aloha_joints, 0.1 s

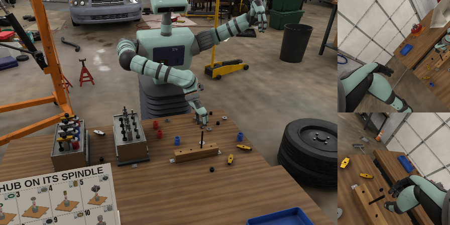R joints 105 32 -91 72 -124 63 -139, 640 10 179, -1 0 -100, 97 26 -1, 19, tips 13 24 104, 20 55 105, 5 55 105. L joints 128 88 -66 92 142 -125 79, 459 319 535, 0 0 -100, -100 0 0, 81, tips 13 10 103, 18 -89 104, 3 -90 105. Torso joints 215. Base. Camera 1517 -355 834, -82 21 -53, 25 97 -1
[2.233, 1.533, -1.159, 1.608, 2.477, -2.175, 1.378, 1.00, 0.013, 0.010, 0.103, 0.018, -0.089, 0.104, 0.003, -0.090, 0.105, 1.837, 0.557, -1.586, 1.255, -2.163, 1.106, -2.434, 0.23, 0.013, 0.024, 0.104, 0.020, 0.055, 0.105, 0.005, 0.055, 0.105, 0.215, 0.000, 0.000, 0.000]

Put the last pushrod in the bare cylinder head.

[2.233, 1.532, -1.160, 1.608, 2.478, -2.175, 1.379, 1.00, 0.013, 0.010, 0.103, 0.018, -0.089, 0.104, 0.003, -0.090, 0.105, 1.832, 0.528, -1.581, 1.212, -2.156, 1.089, -2.452, 0.24, 0.013, 0.024, 0.104, 0.020, 0.055, 0.106, 0.005, 0.056, 0.105, 0.215, 0.000, 0.000, 0.000]
